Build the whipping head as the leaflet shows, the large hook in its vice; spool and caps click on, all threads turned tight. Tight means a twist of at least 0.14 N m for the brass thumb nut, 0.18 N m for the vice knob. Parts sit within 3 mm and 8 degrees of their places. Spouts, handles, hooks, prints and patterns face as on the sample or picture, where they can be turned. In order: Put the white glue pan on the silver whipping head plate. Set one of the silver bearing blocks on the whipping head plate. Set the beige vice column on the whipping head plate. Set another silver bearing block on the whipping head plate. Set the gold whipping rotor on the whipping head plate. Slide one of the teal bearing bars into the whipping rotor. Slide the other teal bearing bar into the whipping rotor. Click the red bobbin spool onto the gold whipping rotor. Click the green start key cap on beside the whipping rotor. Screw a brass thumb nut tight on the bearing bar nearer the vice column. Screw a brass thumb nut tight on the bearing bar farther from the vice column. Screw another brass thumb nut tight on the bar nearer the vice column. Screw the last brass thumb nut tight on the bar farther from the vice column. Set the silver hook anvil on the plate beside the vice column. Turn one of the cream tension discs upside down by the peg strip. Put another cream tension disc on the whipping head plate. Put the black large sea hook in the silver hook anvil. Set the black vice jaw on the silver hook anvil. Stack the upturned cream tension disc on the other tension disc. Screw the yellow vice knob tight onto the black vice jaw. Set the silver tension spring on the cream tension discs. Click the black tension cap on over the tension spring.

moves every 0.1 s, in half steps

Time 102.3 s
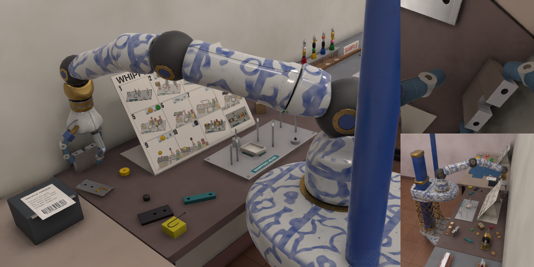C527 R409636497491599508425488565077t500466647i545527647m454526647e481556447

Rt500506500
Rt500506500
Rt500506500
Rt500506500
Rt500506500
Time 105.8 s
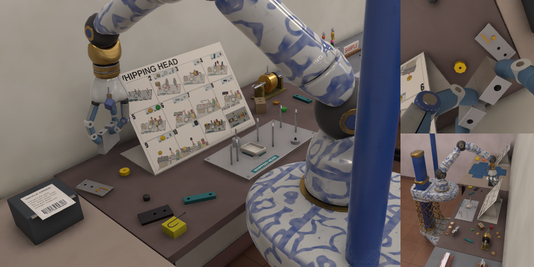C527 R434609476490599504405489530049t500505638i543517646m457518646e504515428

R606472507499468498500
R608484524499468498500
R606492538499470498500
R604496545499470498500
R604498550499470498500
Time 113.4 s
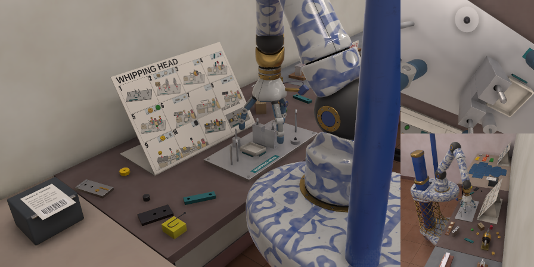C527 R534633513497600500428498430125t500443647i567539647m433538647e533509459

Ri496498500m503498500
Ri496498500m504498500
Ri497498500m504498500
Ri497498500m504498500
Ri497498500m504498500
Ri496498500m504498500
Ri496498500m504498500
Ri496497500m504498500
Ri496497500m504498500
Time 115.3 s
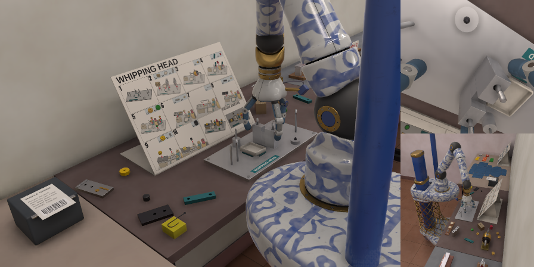C527 R534632513497600500428498430100t500442647i550529646m449529647e533509458

R490448497501502498500t500506500i492496500m507496500
R476438495501504498500t500510500i489494500m510494500
R448442492500506500500t500510500i489494500m510494500
R424452489498508499500t500507500i496497500m509495500
R408466487499510498500i496497500m504498500
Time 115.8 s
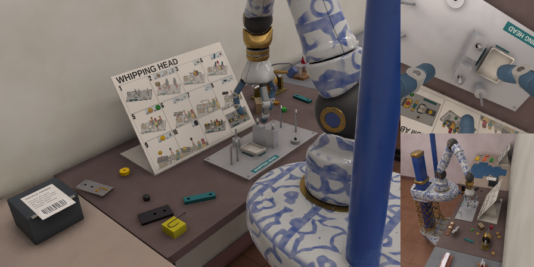C527 R524618511498600500426498433075t500453647i539523646m461523647e534504448

R404474486501510498500t500504500i497498500m504498500
R407482484500508500500t500505500
R414488487499506502500t500502500i497499500m503498500e466508488
R432496489498506501500t500508499i489494498m511493498
R448502492t500503499i497498499m503498499
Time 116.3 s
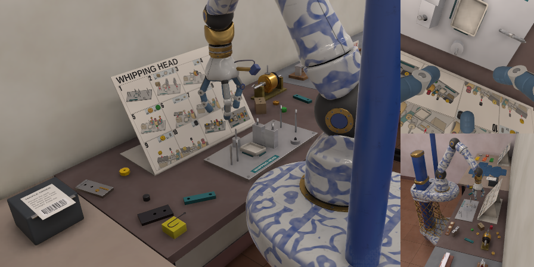C527 R502614508499600500421499439063t500459646i533519646m467519647e526505444

R472502496500502500500t500501500i502501500m498501500
Rt500497501
R500500500
Rt500499500
hold
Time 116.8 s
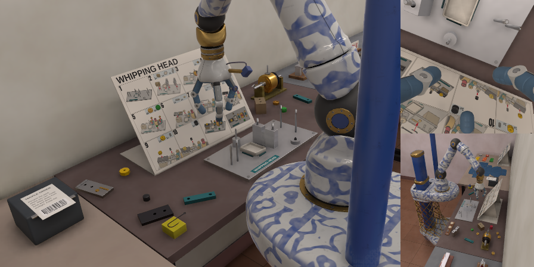C527 R498614507499600500420499440065t500459647i535520646m465520646e524506444

B500496500
B500490500
B500482500
B500474500
B500467501
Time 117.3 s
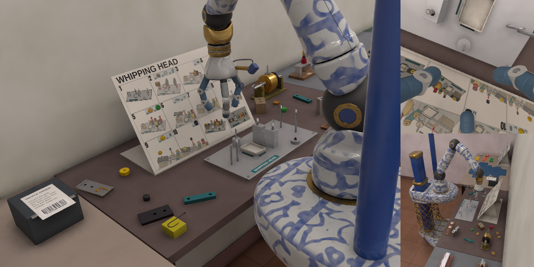C527 R504614513499600500420499440065t500459646i535520646m465520646e529506449

B499461501
B499455501
B499449500
B500445501
B500442501
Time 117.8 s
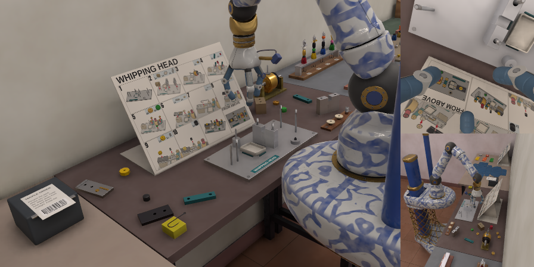C527 R522614530499600500421499439065t500459646i535520646m465520646e547506465

B500440501
B499438501
B499438501
B499439501
B499440501
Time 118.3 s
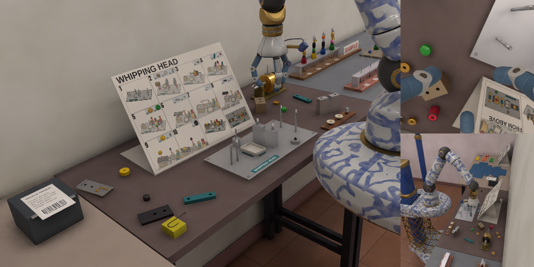C527 R545614552499600500421499439065t500459646i535520646m465520646e569506487

B500442501
B500446500
B500451500
B499456501
B499461501
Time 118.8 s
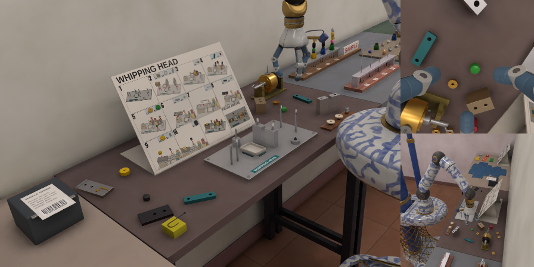C527 R563614570499600500421499439065t500459646i535520646m465520646e589506506

B500468500
B500475500
B500482500
B500490500
hold
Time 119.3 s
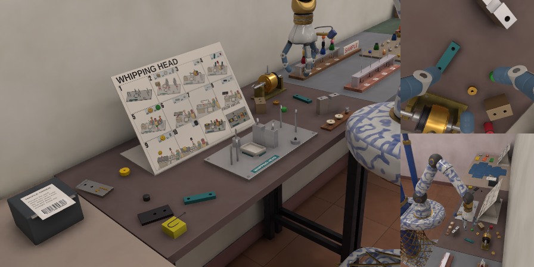C527 R571614578499600500421499439065t500459646i535520646m465520646e597506515

hold
hold
hold
hold
hold
R482502497500502500500
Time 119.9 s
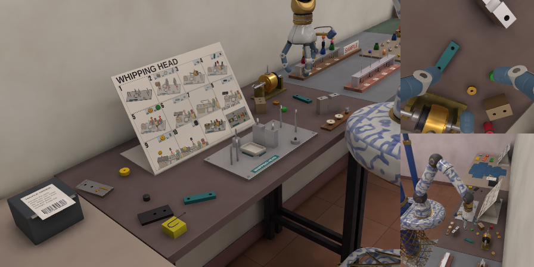C527 R570614577499600500421499439065t500459646i535520646m465520646e597506515

R460506493500504500500
R437518488500506500500
R421530485500508500500
R407538484500510500500
R401544482500510500500
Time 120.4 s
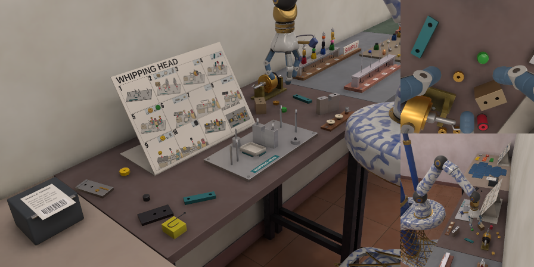C527 R554620574500600500417500444065t500459646i535520646m465520647e587511516

R407544484500510500500
R419542485500510500500
R441534489
R462526493502504501500e470526496
R484514497
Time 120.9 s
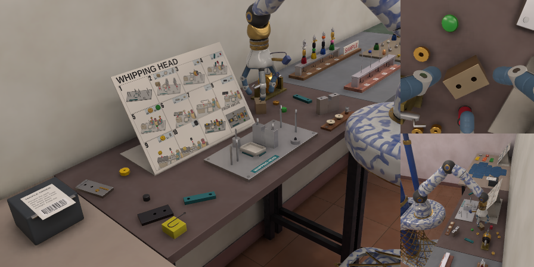C527 R535630571501600500414501450065t500459646i535520646m465520647e575521516

R494504498
hold
hold
hold
R502516499
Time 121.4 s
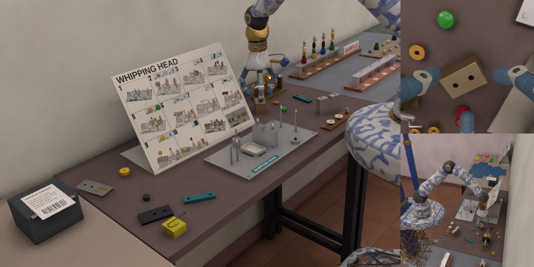C527 R535630571500600500413500450065t500459646i535520646m465520647e574522516

R504532499
R504538499
R501532498499502502500
R501520498
R500506500500500500500
